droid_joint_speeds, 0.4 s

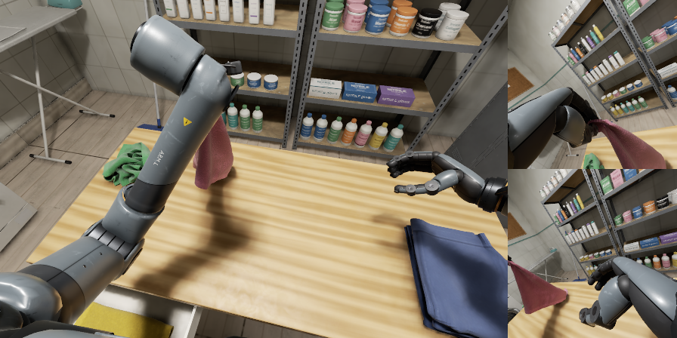R joints -7 101 -30 118 24 27 120, 489 -254 1086, -1 89 -46, 100 1 0, 45, tips 16 16 123, 26 77 125, 6 78 124, -15 78 121. L joints 32 19 -18 124 -11 -105 41, 579 204 1208, 33 11 -94, -87 -34 -35, 0, tips 15 -44 121, 25 -58 125, 6 -55 124, -13 -51 121. Torso joints 746. Base. Head 8 50. Camera 126 11 1496, 64 9 -77, 14 -99 0

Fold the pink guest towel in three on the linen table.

[0.03, -0.07, -0.04, -0.09, 0.02, 0.15, 0.05, 0.53, 0.000, 0.000, 0.000, 0.000, 0.000, 0.000, 0.000, 0.000, 0.000, 0.000, 0.000, 0.000, 0.37, -0.07, -0.06, 0.07, 0.10, -0.10, -0.17, 1.00, 0.000, 0.000, 0.000, 0.000, 0.000, 0.000, 0.000, 0.000, 0.000, 0.000, 0.000, 0.000, 0.000, 0.000, 0.000, 0.000, 0.00, 0.00]
